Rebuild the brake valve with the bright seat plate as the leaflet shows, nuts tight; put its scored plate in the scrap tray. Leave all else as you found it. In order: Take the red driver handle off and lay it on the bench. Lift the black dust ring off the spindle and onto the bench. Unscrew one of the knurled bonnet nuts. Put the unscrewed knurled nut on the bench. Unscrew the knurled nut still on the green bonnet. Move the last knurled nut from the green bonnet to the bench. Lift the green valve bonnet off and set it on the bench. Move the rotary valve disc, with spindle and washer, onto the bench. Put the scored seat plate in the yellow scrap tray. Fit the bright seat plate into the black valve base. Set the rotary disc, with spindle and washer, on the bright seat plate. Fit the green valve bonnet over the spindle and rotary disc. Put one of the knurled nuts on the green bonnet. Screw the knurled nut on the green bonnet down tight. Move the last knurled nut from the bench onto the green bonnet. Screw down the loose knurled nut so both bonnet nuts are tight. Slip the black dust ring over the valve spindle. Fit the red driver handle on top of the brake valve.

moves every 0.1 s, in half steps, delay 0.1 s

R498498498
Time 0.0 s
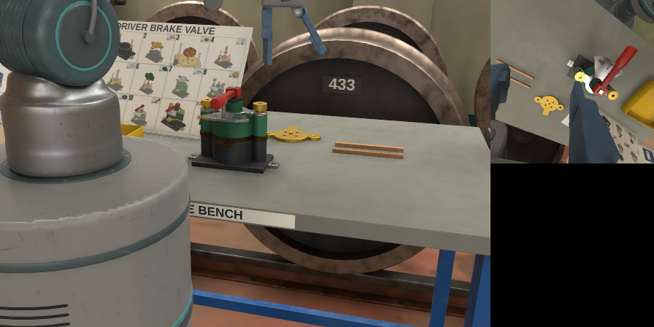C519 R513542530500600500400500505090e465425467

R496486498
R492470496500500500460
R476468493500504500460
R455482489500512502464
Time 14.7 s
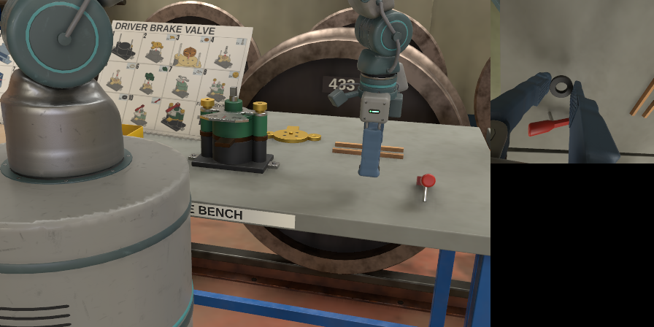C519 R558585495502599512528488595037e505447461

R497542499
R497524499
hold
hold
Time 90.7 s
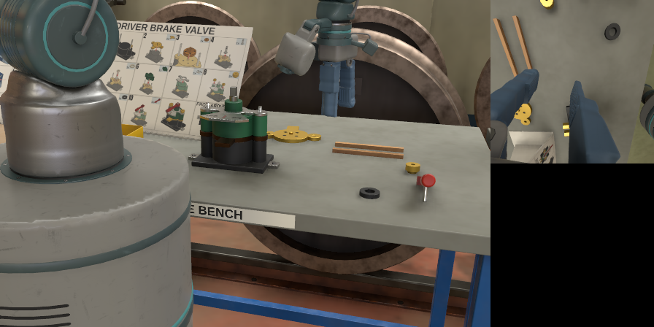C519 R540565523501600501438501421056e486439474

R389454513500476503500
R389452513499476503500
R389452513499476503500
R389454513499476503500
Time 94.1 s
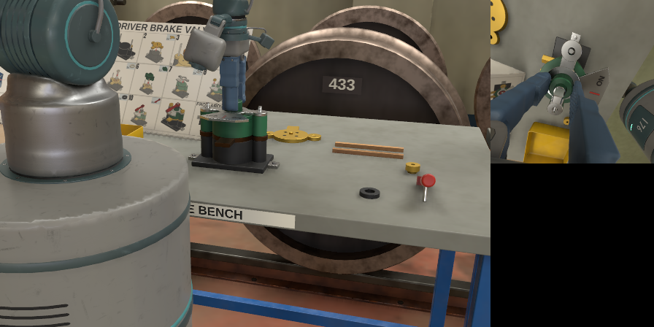C519 R492565529499600500472499404037e462428475

R499432498
R499432498
R498436499
R498440499
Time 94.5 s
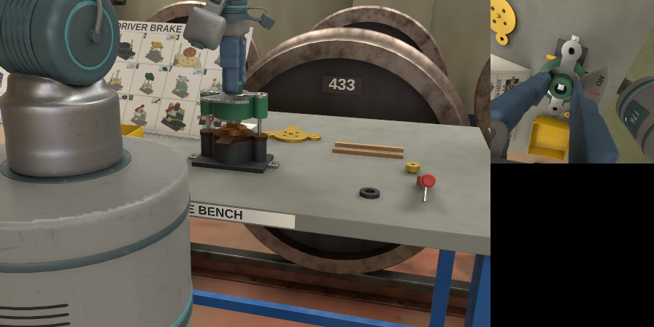C519 R492554529499600500472500404037e459424469

R498438501
R498440499
R498440499
R499438498
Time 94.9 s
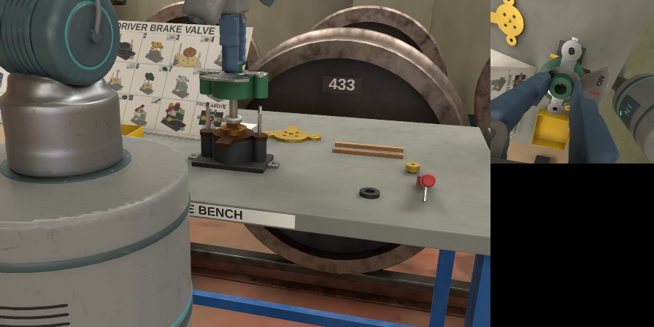C519 R492544530499600500472500404037e455421463

R503438497
R515454487
R531476478
R554500463
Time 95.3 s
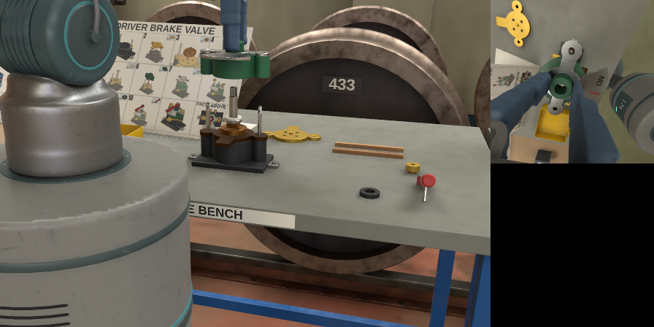C519 R493534529500600500472500404037e453419458

R574514454
R588520443
R593520440
R593522440
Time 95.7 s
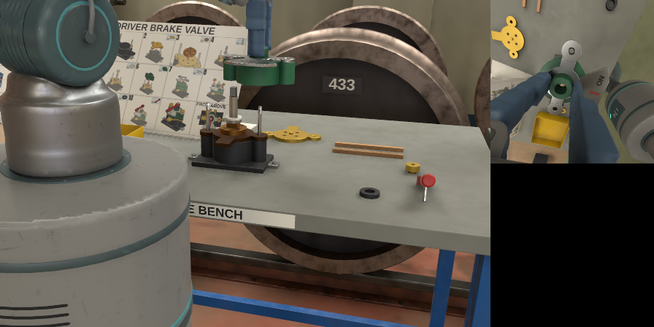C519 R507537521499600500472500404037e459420458

R591528440
R584544446
R574562454
R551582467
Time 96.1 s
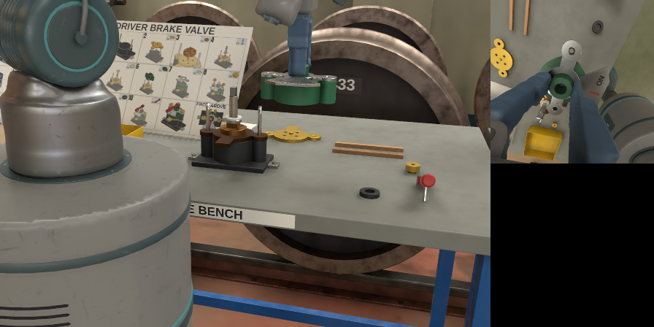C519 R524543510499600500472500404037e469423458

R529596479
R511604488499500498500
R501604496
R497588497
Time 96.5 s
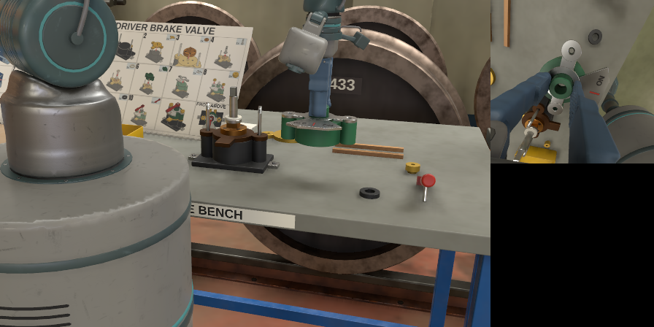C519 R534565505499600500472500404037e482431464

R496568499
R498544499
R496528499
R496510499
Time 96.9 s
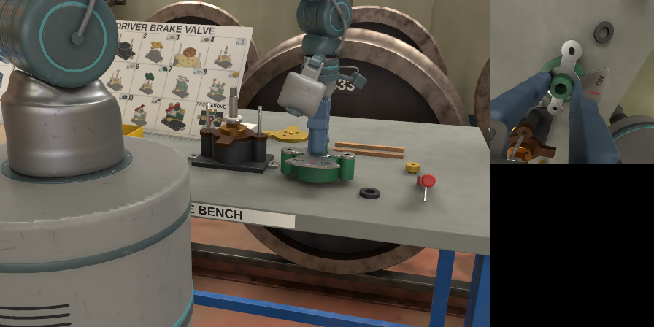C519 R534581504499600500472500404037e490439470

hold
hold
R498492499
hold
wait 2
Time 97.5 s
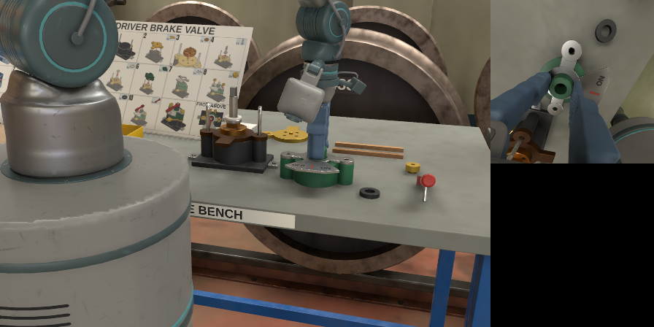C519 R534583504500600500472500404037e491440471

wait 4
R498490499500500500513
R498496499
hold
hold
hold
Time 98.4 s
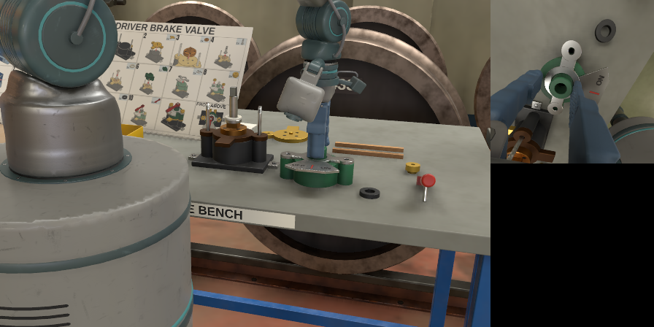C519 R534582504500600499472499404051e491440471

R497490497
R496476495502500499500
R496456495
R495438497502500499524
R481436506498500501500
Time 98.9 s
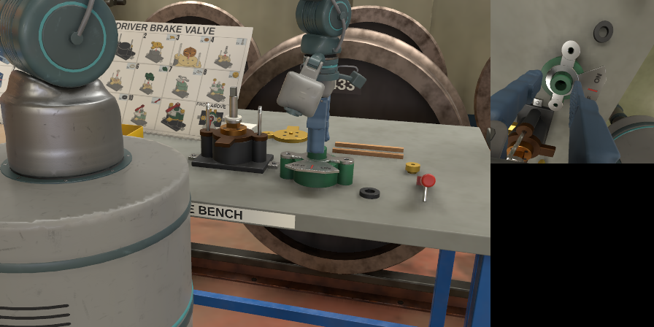C519 R534578504500600500472500404051e489437469

R461444517
R440454530494500502500
R422452540494502502500
R413450543492500502500
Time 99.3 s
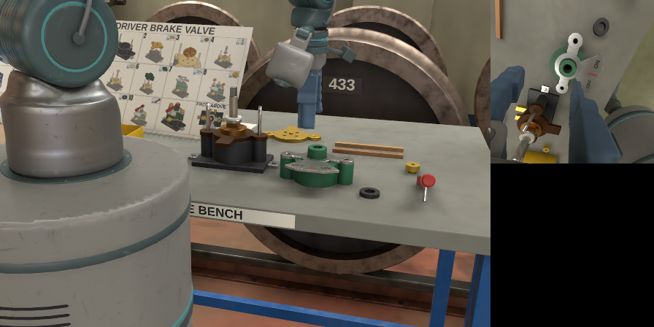C519 R529568507500600499472499404075e480431467

R409448545494500502500
R409450545495500504500
R409448545495500504500
R413450543493500504500
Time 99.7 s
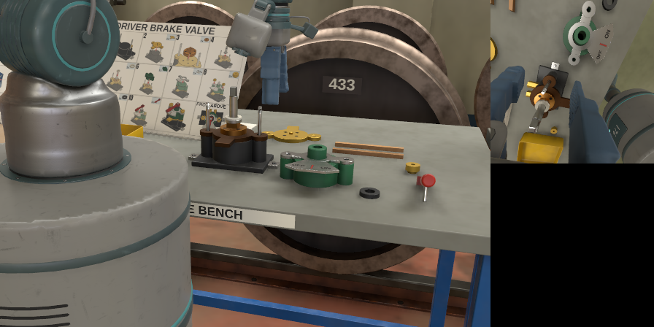C519 R510558517499600494471494404075e468426468

R420454539495500504500
R437468531495500504500
R453486522
R473516513
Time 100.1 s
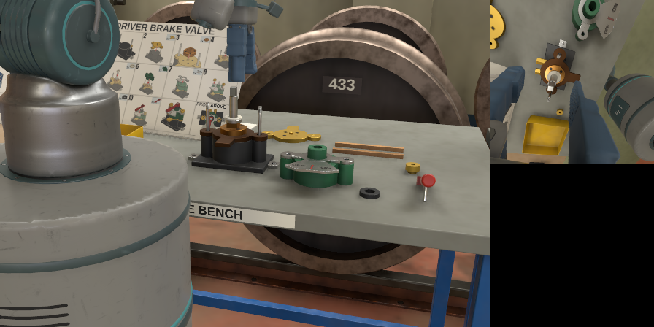C519 R494549525498599490472489405075e459424468

R487544505
R496568499
R497580499
R499574498
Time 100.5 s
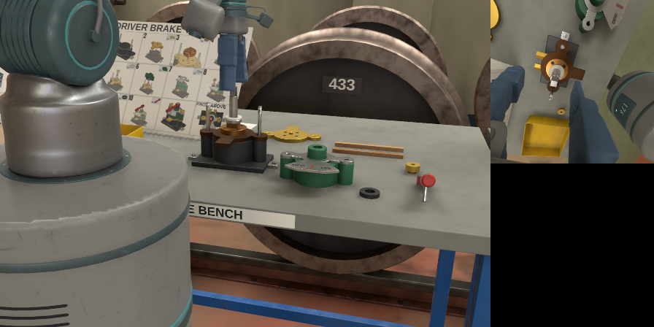C519 R491557527497599489472488405075e460427473

R499556498
R497532497
hold
hold
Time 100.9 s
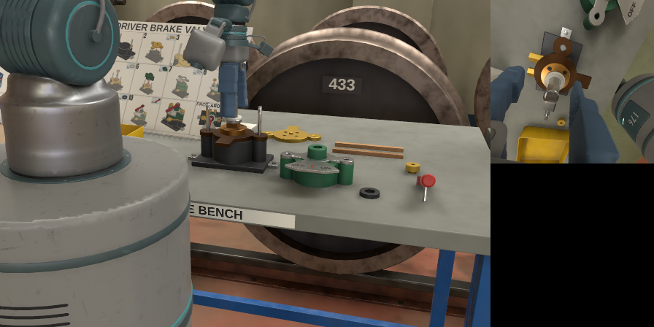C519 R491569527496599489472488405075e464432480

hold
hold
R499510498
R501522497
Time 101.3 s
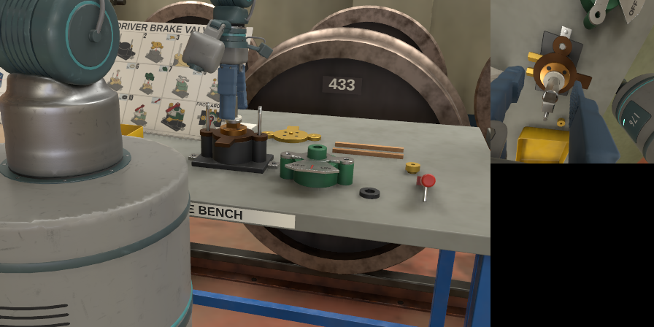C519 R490570526497599489472489405075e464432480

R501534497498500501500
R502536499
R500530500
R500520500
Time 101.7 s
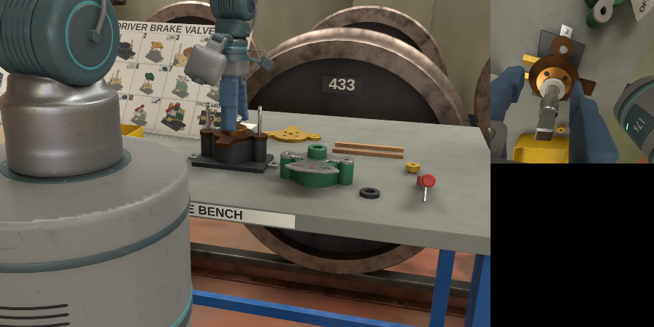C519 R491577527496599488472487405075e467435484

R500508500
hold
hold
R497498499500500500470
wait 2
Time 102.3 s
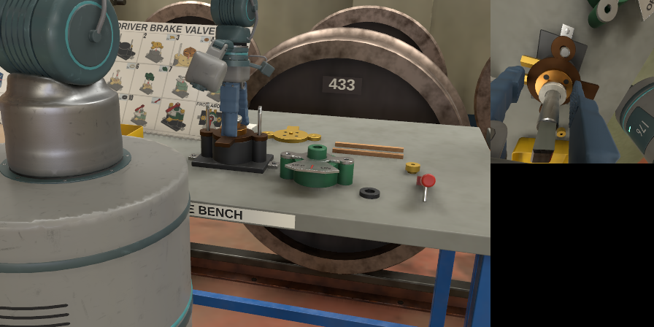C519 R491579527496599488472488405075e468437486

hold
hold
hold
hold
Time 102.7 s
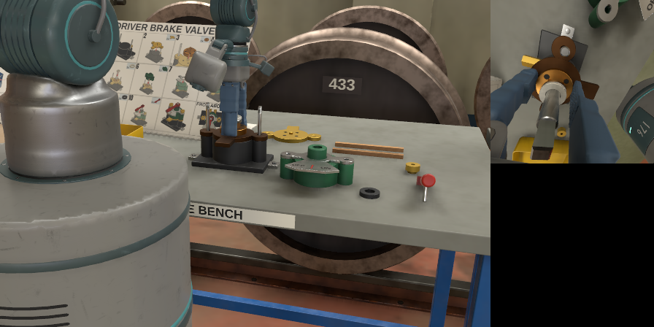C519 R491578527497599489472489405057e468437486

hold
R497496497
R497480497
R497458497
R497428499
R496408499
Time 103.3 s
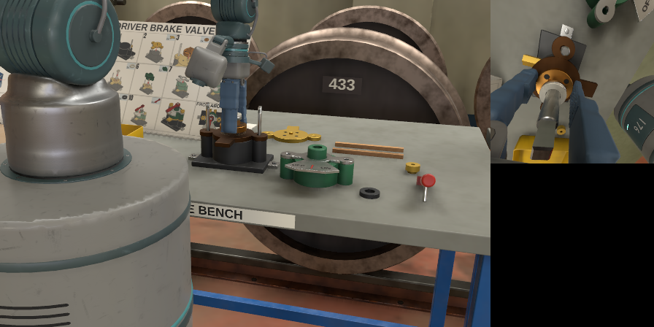C519 R491576527496599487472487405057e467435485

R483408506
R465428514
R439456525
R417480535
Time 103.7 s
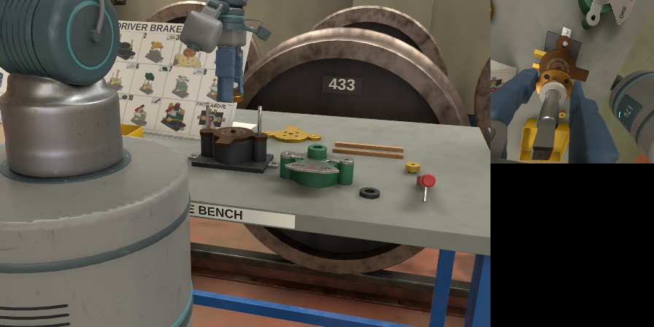C519 R488559528496599488472487405057e460428476

R402492540
R396498542
R394502541
R395508540
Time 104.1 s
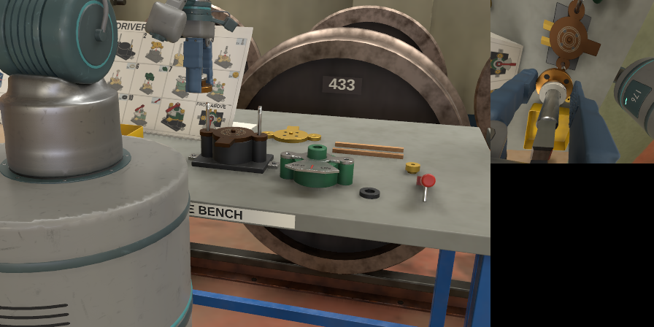C519 R470558536497599487472487405057e452428479

R406524539
R421546534
R444576521
R467594514
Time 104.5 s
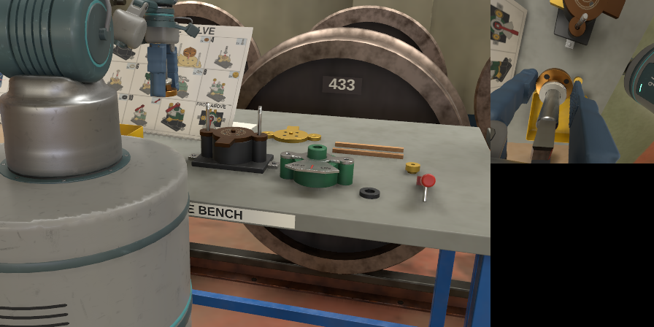C519 R451563544497599487472487405057e444431486

R487604505
R498602501
R501588497
R501570497
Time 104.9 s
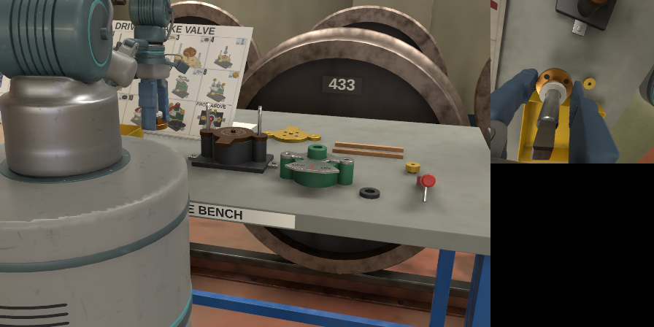C519 R447584546496599487472486405057e444442499

R501548497
R501532497
hold
R500502500
